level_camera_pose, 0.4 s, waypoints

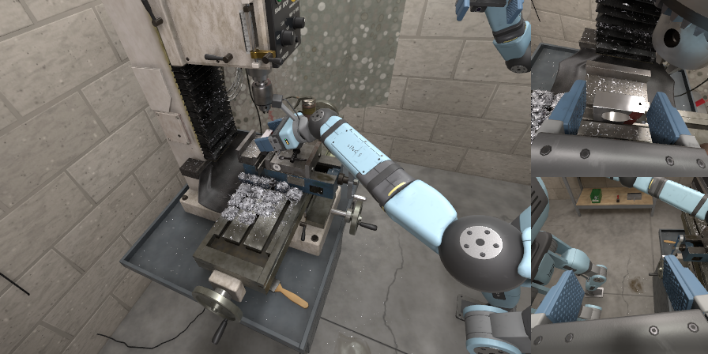R 488 248 730, -30 39 -87, -95 -10 28, 94. L -54 463 637, -84 38 40, 43 0 90, 72. Camera 1540, -9 70 71, 99 13 0
R622562432470539413405490528094 L486616409416538540543500590072

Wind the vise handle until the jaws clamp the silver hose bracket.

L522609392417538540543500590046
